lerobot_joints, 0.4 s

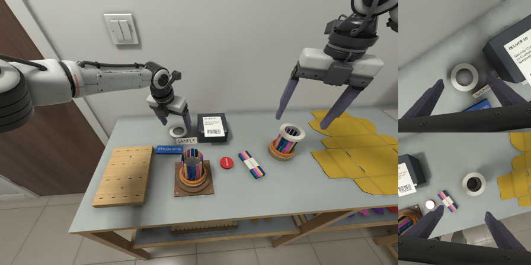R joints 113 60 -96 101 -76 102 -111, 440 -319 1047, 0 0 -100, -45 -89 0, 102. L joints 98 6 -119 57 108 -57 20, 637 36 876, 24 -13 -96, -45 -89 1, 104. Torso joints 351. Base. Camera 150 -8 1321, 70 -7 -72, -11 -99 0
{"right_j1.pos": 112.8, "right_j2.pos": 60.2, "right_j3.pos": -95.6, "right_j4.pos": 101.1, "right_j5.pos": -76.2, "right_j6.pos": 101.6, "right_j7.pos": -111.2, "right_grip.pos": 79, "left_j1.pos": 98.3, "left_j2.pos": 6.5, "left_j3.pos": -118.9, "left_j4.pos": 57.2, "left_j5.pos": 107.7, "left_j6.pos": -56.9, "left_j7.pos": 20.2, "left_grip.pos": 81, "t1.pos": 350.8, "forward.pos": 0.0, "left.pos": 0.0, "turn_left.pos": 0.0}

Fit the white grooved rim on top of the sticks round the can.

{"right_j1.pos": 112.8, "right_j2.pos": 60.1, "right_j3.pos": -95.6, "right_j4.pos": 101.2, "right_j5.pos": -76.2, "right_j6.pos": 101.6, "right_j7.pos": -111.2, "right_grip.pos": 79, "left_j1.pos": 92.7, "left_j2.pos": 3.7, "left_j3.pos": -118.6, "left_j4.pos": 50.7, "left_j5.pos": 105.9, "left_j6.pos": -54.7, "left_j7.pos": 18.0, "left_grip.pos": 77, "t1.pos": 350.8, "forward.pos": -0.2, "left.pos": 0.0, "turn_left.pos": 0.0}
